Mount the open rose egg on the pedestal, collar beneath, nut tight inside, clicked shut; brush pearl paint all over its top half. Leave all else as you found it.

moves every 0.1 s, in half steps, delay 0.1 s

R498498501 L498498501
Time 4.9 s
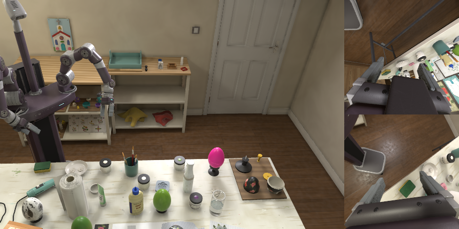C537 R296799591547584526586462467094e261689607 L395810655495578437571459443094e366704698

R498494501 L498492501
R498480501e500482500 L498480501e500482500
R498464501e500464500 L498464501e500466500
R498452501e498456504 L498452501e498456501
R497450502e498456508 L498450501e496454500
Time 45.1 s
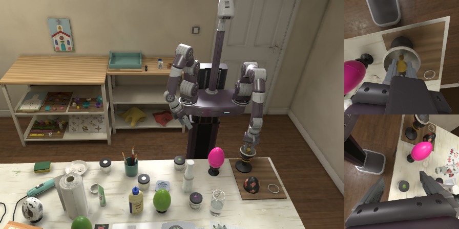C537 R537783599552584485536462415094e526673637 L637813580500600500595500470026e636696617

hold
hold
L501504502
L499506503
L499504503
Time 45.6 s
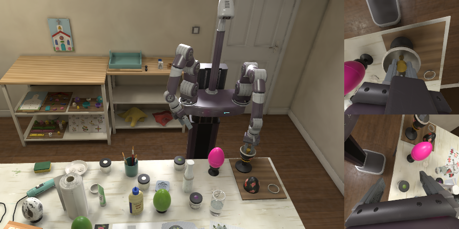C537 R537783599552584485536462415094e526673637 L637814580500600500595500470026e636697616

hold
hold
hold
L501500502
L501500502500508500500
L501502502500548500500
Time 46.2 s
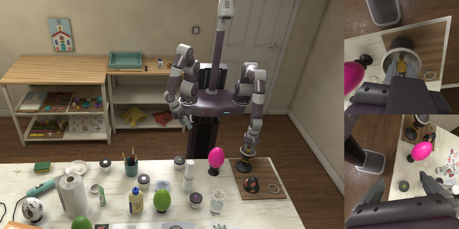C537 R537783599552584485536462415094e526673637 L637815580500600500595500469026e636697616

L501502502499594498500
L499502503497612499500
L500500500500616500500
L500502500500616500500
L499504503500616500500
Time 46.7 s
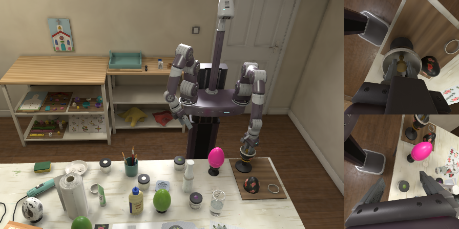C537 R537782599552584485536462415094e526673637 L637815580500600500533500406026e636698616

L499504503500618500500
L499504503500616500500
L499504503499616498500
L499504503499616498500
L499504503499616498500
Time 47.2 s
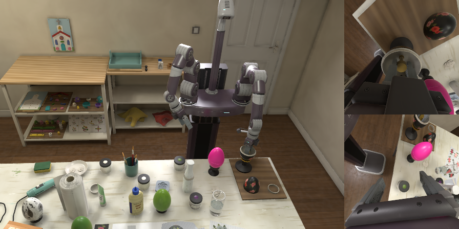C537 R537783599552584485536462415094e526673637 L637815580500600500429500429026e636697615

L499504503499618498500
L499504503499616498500
L499504503499616498500
L499504503499616498500
L501504502497618499500
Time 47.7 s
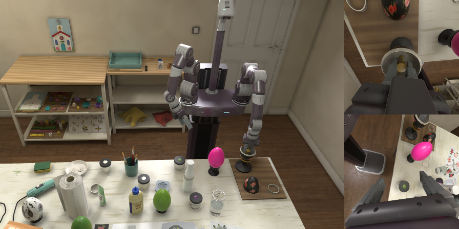C537 R537783599552584485536462415094e526673637 L637815580500600501406499533026e636697615

L501504502497618499500
L501504502496616498500
L501504502497618499500
L501504502497616499500
L501504502497616499500
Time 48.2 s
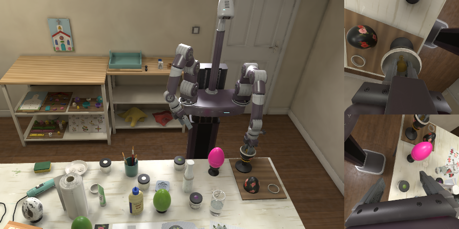C537 R537783599552584485536462415094e526673637 L637816580500600501489499599026e636697615

L501504502497616499500
L501504502497618499500
L501504502497608499512
L501504502497566499500
hold
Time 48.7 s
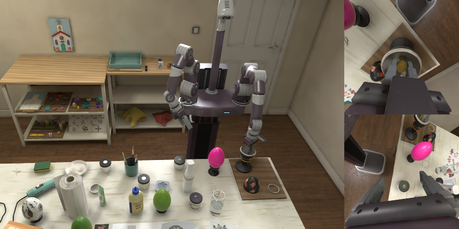C537 R537783599552584485536462415094e526673637 L637816580500600501580499560039e636697615

hold
L501498502498492501500
Re499500498 L501496502498450501500e500502507
L501496502500406500500
L499496503500388500500
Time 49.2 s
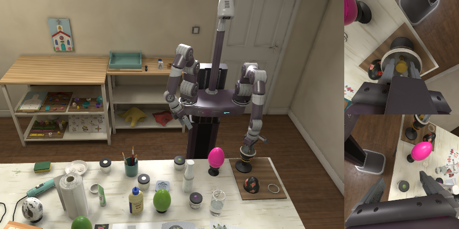C537 R537783599552584485536462415094e526673637 L637816580500600500565500576038e636698615

L499494503500384500500
L501496502501384502500
L501498502501382502500
L499498503500382500500
L499498503500382500500
